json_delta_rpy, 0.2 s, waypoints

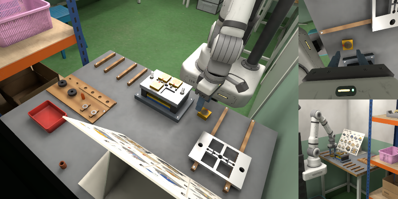R 363 77 55, 0 0 -100, 99 -11 0, 52. Camera 850 153 545, -57 -36 -74, -58 81 6

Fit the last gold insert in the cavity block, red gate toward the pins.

{"arm": {"position": {"x": -0.3, "y": 0.0, "z": -21.8}, "rotation": {"roll": 0.0, "pitch": 0.1, "yaw": 0.1}}}
